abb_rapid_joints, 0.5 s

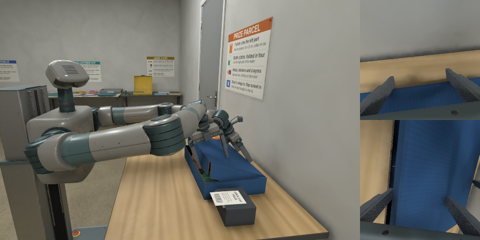R joints 106 24 -96 94 -93 82 -24, 701 -82 882, 33 2 -94, 94 5 33, 128. L joints 94 6 -92 51 -113 68 53, 914 45 841, 58 3 -81, 6 -100 0, 125. Torso joints 499. Base. Camera 437 -907 1302, 12 96 -26, 99 -12 1
T_ROB_R: MoveAbsJ [106.1,24.4,-96.2,93.7,-93.1,81.8,-23.5], vmax, fine, tool0;
T_ROB_R: g_MoveTo 128.0;
T_ROB_L: MoveAbsJ [94.3,6.0,-92.3,50.8,-113.4,68.2,53.2], vmax, fine, tool0;
T_ROB_L: g_MoveTo 124.9;
Set_torso [499.1];
Set_base [0.0,0.0,0.0];

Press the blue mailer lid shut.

T_ROB_R: MoveAbsJ [105.4,23.3,-96.0,90.2,-90.2,83.2,-25.9], vmax, fine, tool0;
T_ROB_L: MoveAbsJ [94.1,5.9,-92.3,50.5,-113.2,68.1,52.8], vmax, fine, tool0;
T_ROB_L: g_MoveTo 125.1;
